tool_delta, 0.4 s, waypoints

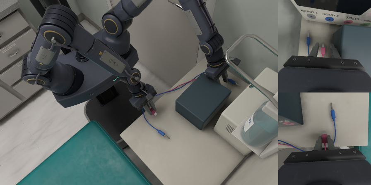R -72 870 375, 29 91 -30, -71 0 -70, 17. L 255 855 483, 30 90 -30, -71 0 -71, 38. Base. Camera 1717, -13 87 47, 99 15 0

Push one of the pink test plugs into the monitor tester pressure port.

R500500499500500500483 L500537500500500500501 B500500501
